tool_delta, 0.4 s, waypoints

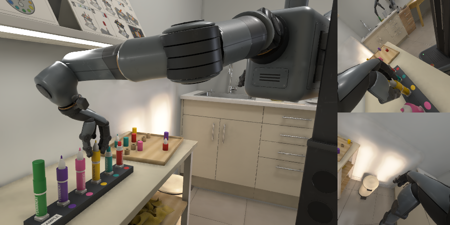R 445 76 1306, 0 100 0, -70 0 71, 96, tips 17 -13 122, 29 106 123, 6 107 125, -18 107 121. L -198 239 650, 0 100 0, -50 0 -86, 22, tips 16 -27 123, 25 -66 124, 6 -64 125, -14 -43 56. Base. Camera 358, 1 18 98, 100 -4 0

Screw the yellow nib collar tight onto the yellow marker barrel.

R500500500500500500500 L501500500499500404506t500502500i500498500m500495500r500502506 B500500500
